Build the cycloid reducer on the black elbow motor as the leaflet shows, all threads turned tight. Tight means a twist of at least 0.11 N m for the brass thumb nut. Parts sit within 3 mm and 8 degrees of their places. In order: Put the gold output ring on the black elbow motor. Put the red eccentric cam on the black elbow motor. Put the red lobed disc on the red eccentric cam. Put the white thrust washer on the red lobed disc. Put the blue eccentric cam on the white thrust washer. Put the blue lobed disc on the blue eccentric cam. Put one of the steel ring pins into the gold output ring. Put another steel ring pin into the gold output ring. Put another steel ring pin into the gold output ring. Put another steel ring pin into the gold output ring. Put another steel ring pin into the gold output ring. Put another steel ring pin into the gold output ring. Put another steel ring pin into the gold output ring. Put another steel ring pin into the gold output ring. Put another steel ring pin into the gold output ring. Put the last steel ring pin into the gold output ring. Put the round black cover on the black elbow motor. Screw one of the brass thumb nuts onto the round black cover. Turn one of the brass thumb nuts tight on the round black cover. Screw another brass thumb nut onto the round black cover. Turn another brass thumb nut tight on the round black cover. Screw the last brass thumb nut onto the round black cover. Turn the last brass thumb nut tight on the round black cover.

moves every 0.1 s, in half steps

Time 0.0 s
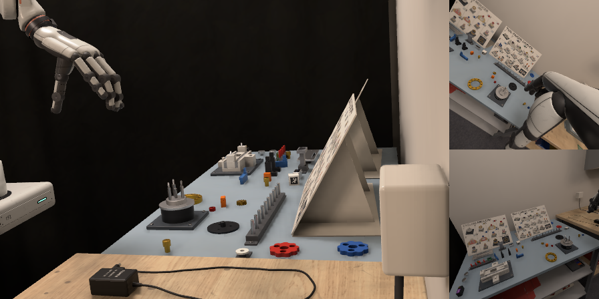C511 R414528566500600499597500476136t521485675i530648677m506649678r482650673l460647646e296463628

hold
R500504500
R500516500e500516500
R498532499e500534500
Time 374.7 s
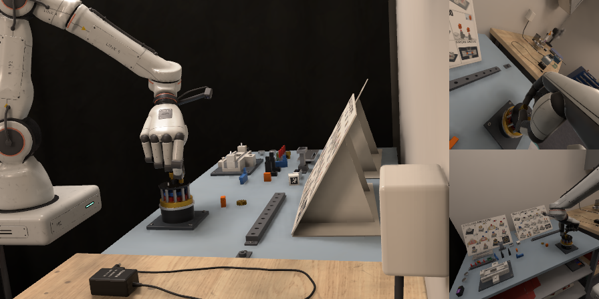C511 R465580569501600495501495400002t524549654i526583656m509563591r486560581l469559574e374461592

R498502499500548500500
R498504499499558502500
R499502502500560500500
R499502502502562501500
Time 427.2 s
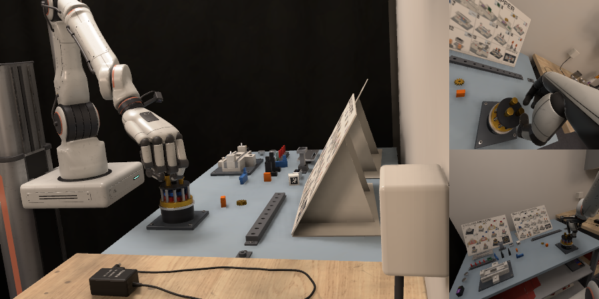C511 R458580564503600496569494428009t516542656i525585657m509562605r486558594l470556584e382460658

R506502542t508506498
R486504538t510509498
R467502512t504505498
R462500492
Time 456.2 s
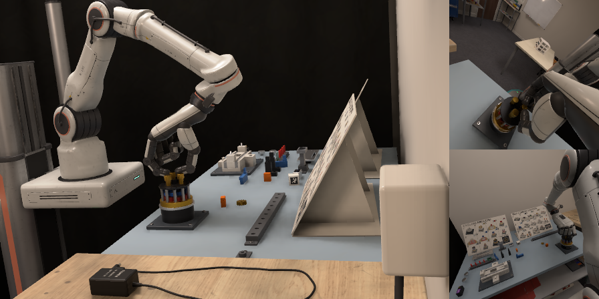C511 R460581576495600500401495514001t520551654i527582656m509564589r486561579l469560572e421475632

Rt500499500i500501500
Rt500498500
Rt501498500i500502500
R497500501t501498500i500502500
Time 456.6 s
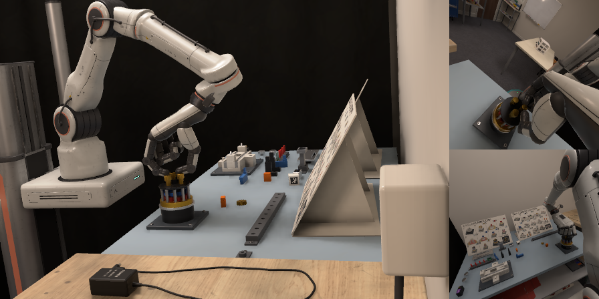C511 R460580576495600500401495514004t519549654i527584656m509564589r486560579l469560572e421475632

Rt500497500i500503500
Rt500497500
Rm500499502r500499502l500499501
Rt503499500i499501500m500499508r500499505l501498505
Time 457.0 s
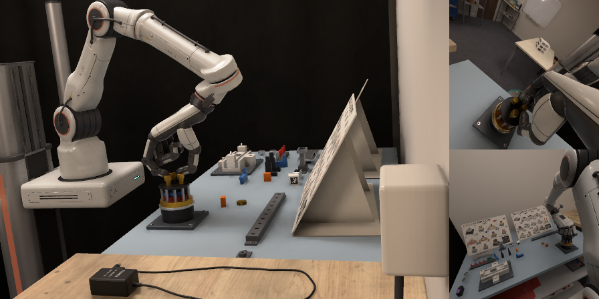C511 R460581576495600500401495515008t520546654i527587656m509564589r486560580l469559572e421476632

R499494502i498501500m500497511r500499505l502496506
R500472500t503500501m500498511r500498509l501498507
R504446500t502500501m499500508l500499503
R526428496m499501505r499500505l500500502
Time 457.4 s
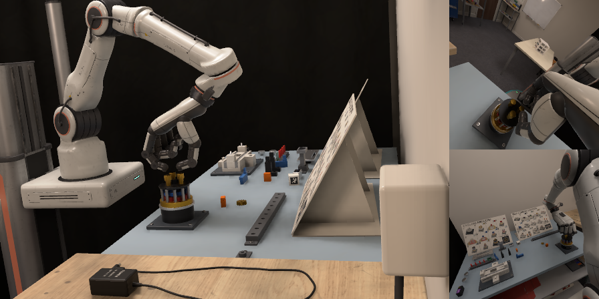C511 R460575576495600500401495515008t523545655i525588656m509561602r486557589l469556580e420474633

R545424496t501500500r500500503l500500502
R549432493m500500502r500500503
R539450495r500500503l501500502
R520474498r500500502l501500502
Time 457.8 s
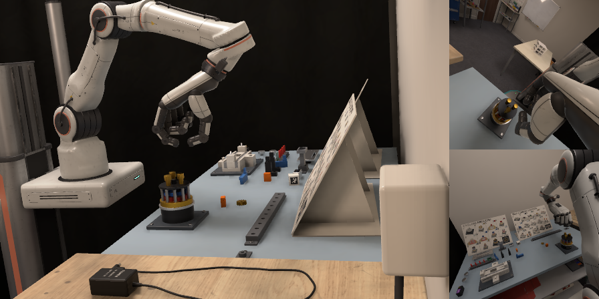C511 R470560575495600500401495515008t524545655i525588656m509562605r486557593l469556582e423477632

Rl501500502
R498500499l500500502
Rl500499502
Rt500497500i499503500
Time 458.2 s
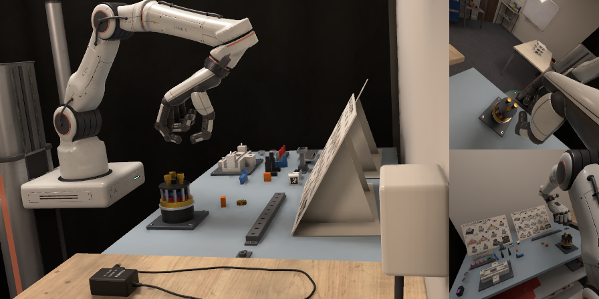C511 R471559574495600500401495515008t524545655i525588656m509562605r486557594l469555584e424477632

Rt500491500i499508500
Rt499486502i498513501
Rt496484510i497513508
Rt496490510i498508508
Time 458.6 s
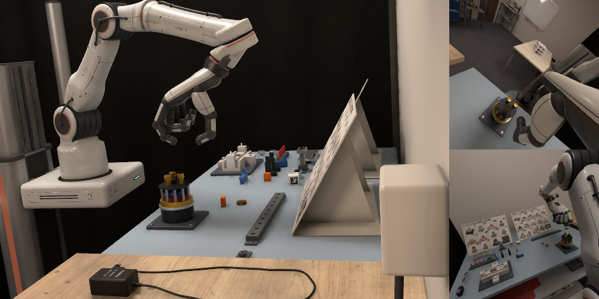C511 R471559574495600500401495515031t522530661i522603662m509562605r486557594l469555585e424477632

Rt497495507i499505507
Ri499503504
Rt500499501i499503502
hold
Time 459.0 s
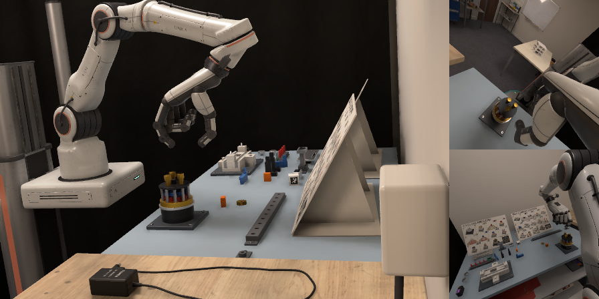C511 R471559574495600500401495515036t520527665i521607667m509562605r486557594l469555585e424477632

Rt501499500
Rt501499500
hold
hold
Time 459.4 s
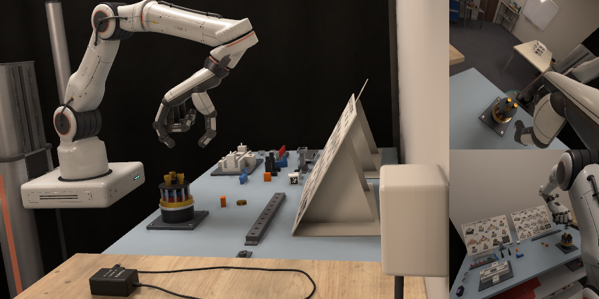C511 R471559574495600500401495515037t521526665i521607667m509562605r486557594l469555585e424477632

hold
hold
hold
hold
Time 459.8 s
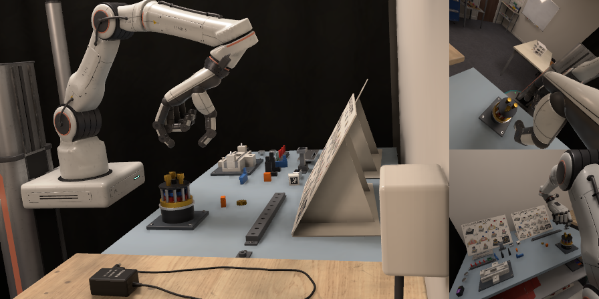C511 R471559574495600500401495515037t521526665i521607667m509562605r486557594l469555585e424477632

done
